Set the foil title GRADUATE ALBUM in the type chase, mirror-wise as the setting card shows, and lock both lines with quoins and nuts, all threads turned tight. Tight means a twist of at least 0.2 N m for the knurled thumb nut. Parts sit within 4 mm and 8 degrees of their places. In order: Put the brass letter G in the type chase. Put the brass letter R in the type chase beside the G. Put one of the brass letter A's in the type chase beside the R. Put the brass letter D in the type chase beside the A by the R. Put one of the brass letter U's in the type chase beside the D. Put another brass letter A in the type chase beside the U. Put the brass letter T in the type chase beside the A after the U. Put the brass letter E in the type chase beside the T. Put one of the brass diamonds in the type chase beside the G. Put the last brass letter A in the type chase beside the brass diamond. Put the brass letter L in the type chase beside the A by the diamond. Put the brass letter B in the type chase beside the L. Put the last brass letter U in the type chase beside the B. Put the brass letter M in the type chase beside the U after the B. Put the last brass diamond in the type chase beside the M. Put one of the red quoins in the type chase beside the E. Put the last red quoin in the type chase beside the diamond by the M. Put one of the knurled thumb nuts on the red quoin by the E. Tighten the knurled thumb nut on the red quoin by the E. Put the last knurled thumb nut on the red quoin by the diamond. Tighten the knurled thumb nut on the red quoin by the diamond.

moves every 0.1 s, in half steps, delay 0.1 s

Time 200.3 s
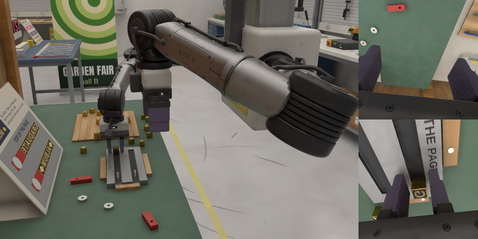C520 R443634535501600500402501480033e456569613 L487566423500600500520500402094e547544372

R499490503
R498476505500498500500
R493468524500490500500
R486468561500480500500
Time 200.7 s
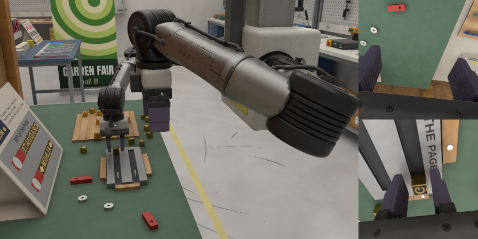C520 R443632535501600500402501479033e456568614 L487566423500600500520500402094e547544372

R478478592500468500500
R474490613500458500500e547476588
R472498619500450500500
R473500616500444500500
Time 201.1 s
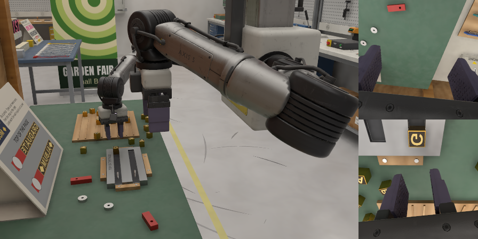C520 R439627553500600500409500458033e463563629 L487566423500600500520500402094e547544372

R473500611500442500500
R475500610500440500500
R475500610502438499500e554488555
R475502608502436499500e549484546
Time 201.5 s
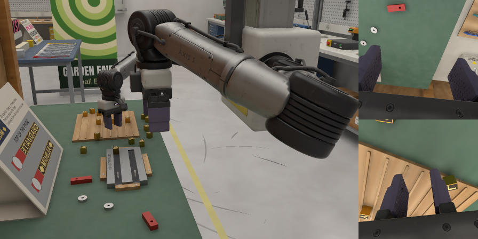C520 R433627577500600499435500424033e476561645 L487566423500600500520500402094e547544372

R474502606500436500500
R474500606500436500500
R474500606500434500500
R474500606501434502500
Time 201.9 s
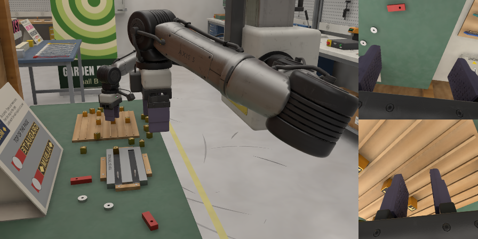C520 R428627601501600500477500403033e486559654 L487566423500600500520500402094e547544372

R474500606501436502500
R474500606500436500500
R474500609500438500500
R473500611500440500500
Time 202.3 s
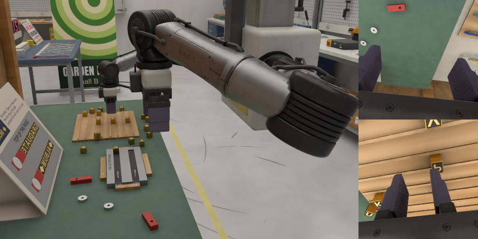C520 R423627624501600500525499403033e493560658 L487566423500600500520500402094e547544372

R474500613500442500500e505494504
R473500616500444500500
R472500614501450502500
R473504607501458502500
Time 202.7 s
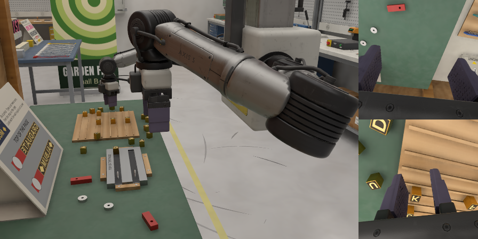C520 R417627649501600499563499423033e495559659 L487566423500600500520500402094e547544372

R478508588501468502500
R486512556503480501500
R492512527502490499500
hold
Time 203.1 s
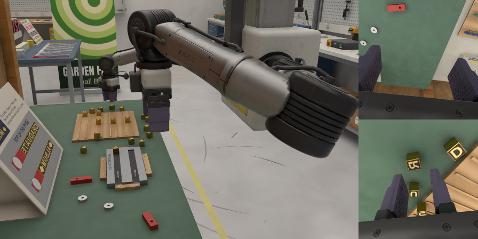C520 R413629668501600500580499440033e491561657 L487566423500600500520500402094e547544372

R498502501
R500500500
hold
R499504498501500502500
